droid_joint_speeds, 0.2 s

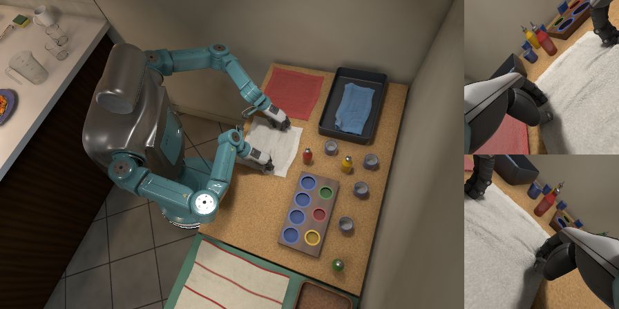R joints 90 25 -95 108 40 -93 105, 534 -90 815, 0 0 -100, 94 -33 0, 5, tips 17 40 120, 21 55 122, 4 65 122. L joints 75 30 -70 96 41 -69 44, 599 90 818, 1 0 -100, -94 34 -1, 21, tips 15 -28 125, 21 -64 125, 4 -64 126. Torso joints 213. Base. Camera 683 -605 1984, -22 43 -88, 98 7 -21

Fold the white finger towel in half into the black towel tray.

[0.00, 0.00, 0.00, 0.00, 0.00, 0.00, 0.00, 1.00, 0.000, 0.010, -0.004, -0.003, -0.011, 0.000, 0.000, -0.017, -0.001, 0.00, 0.00, 0.00, 0.00, 0.00, 0.00, 0.00, 0.97, 0.000, -0.017, -0.003, 0.000, 0.000, 0.000, 0.000, -0.014, -0.003, 0.000, 0.000, 0.000, 0.00]
